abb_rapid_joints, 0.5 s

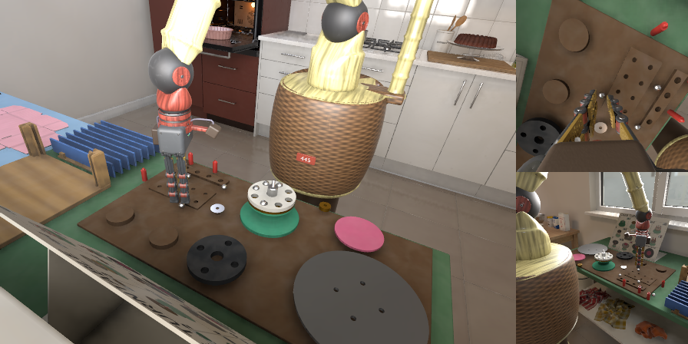R joints 22 27 36 89 1 28 43, 547 -204 58, 0 1 -100, -91 -41 -1, 21. Torso joints 250. Camera 998 178 483, -78 -33 -53, -43 90 7
MoveAbsJ [21.9,27.2,36.0,88.9,1.4,27.7,42.8], vmax, fine, tool0;
g_MoveTo 21.0;
Set_torso [250.4];

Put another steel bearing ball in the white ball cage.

MoveAbsJ [22.0,27.8,36.2,88.5,1.1,27.0,43.0], vmax, fine, tool0;
